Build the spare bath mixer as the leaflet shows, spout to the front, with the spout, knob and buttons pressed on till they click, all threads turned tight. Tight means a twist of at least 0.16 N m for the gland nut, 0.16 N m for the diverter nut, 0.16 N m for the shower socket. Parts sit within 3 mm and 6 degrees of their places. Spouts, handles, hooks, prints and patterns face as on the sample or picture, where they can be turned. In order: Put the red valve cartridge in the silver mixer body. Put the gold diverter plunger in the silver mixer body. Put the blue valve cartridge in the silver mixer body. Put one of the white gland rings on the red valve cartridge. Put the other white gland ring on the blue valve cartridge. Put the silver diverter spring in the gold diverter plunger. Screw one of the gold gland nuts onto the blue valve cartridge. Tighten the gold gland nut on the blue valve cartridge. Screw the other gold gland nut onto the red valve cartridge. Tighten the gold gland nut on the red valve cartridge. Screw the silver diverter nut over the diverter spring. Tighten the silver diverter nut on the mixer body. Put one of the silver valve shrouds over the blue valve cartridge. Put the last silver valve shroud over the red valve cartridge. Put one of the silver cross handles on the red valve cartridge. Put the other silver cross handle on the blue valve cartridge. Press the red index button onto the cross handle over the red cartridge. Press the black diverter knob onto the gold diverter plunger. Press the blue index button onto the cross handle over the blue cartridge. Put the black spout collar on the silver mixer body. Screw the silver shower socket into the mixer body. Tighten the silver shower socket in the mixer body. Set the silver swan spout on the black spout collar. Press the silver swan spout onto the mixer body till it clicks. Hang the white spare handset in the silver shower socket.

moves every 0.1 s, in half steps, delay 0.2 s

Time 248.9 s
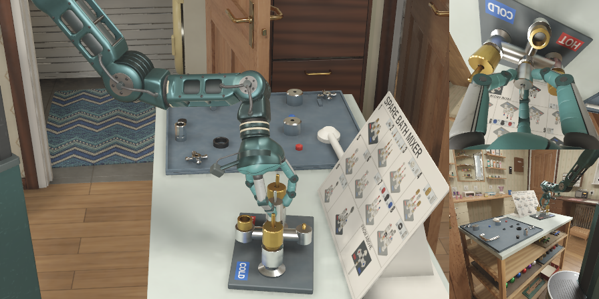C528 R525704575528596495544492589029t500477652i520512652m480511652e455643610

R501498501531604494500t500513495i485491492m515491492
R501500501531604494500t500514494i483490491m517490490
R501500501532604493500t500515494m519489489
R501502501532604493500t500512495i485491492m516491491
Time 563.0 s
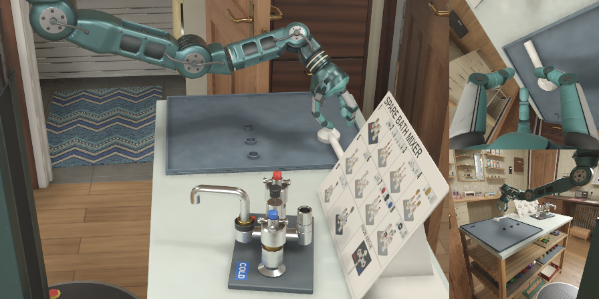C528 R574707679534594502440520577041t500472653i525514653m475514653e479664679

R500510500e500510500
R500526500e500528500
R500542500e500544500
R500548500e500548500
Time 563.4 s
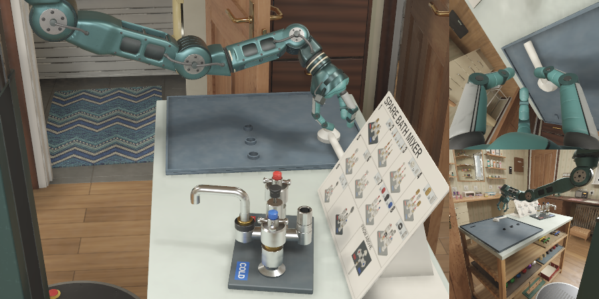C528 R574710679534594502440520577041t500472653i525514653m475514653e479666679

R500544500e500546500
R500532500e500536500
R500516500
R500502500
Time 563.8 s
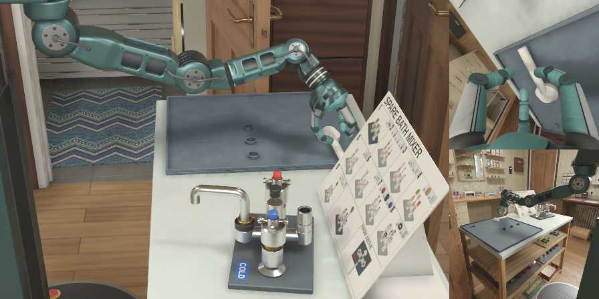C528 R574719679534594502440520577041t500472653i525514653m475514653e479676679

hold
hold
hold
R502520504500502500500
R502538508
